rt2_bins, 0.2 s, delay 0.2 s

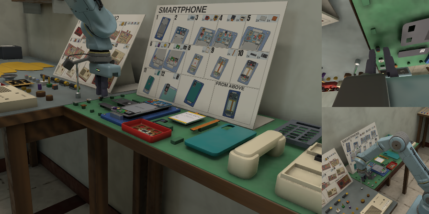R 566 94 29, 0 0 -100, -1 -100 0, 17. Camera 104 -597 222, 70 66 -28, 69 -72 4

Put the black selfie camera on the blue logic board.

0 128 128 125 128 128 129 194
